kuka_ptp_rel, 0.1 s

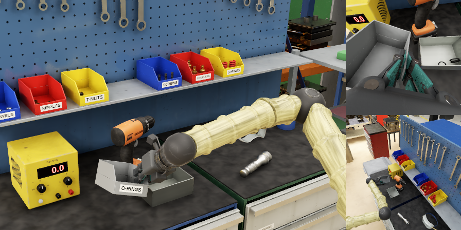R joints 137 66 52 123 61 84 117, 721 -440 134, 59 -43 -68, -77 -55 -32, 3. Torso joints 613. Camera 383 798 877, 18 -90 -39, -98 -20 2

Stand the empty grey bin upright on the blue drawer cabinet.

PTP_REL {A1 -0.95, A2 -1.20, A3 -0.71, A4 -0.04, A5 -2.58, A6 1.10, A7 -1.29}
GRIP(0.5)
